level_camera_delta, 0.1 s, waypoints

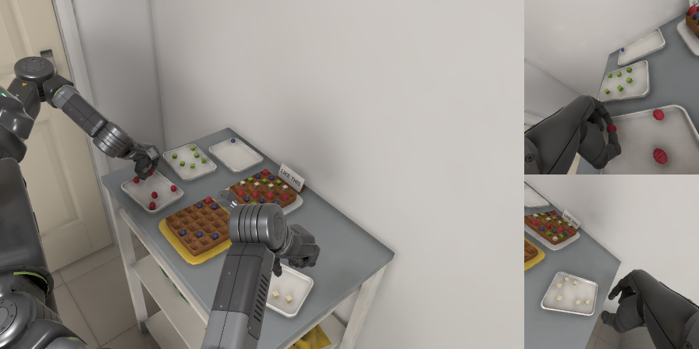R 87 653 516, 0 100 0, 74 0 67, 12, tips 15 27 125, 15 66 126, 6 44 74, -10 40 66, -22 39 60. L -287 801 954, 1 100 4, -34 4 -94, 4, tips 18 -32 106, 18 -60 108, 6 -44 69, -10 -41 62, -22 -39 56. Base. Camera 827, 4 63 77, 100 -6 0

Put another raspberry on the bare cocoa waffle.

R501500499500501500499t500500500i500500500m500500500r500500500l500500500 L546462463499500499498t500499500i500501499m500500500r500500500l501500500 B500500500
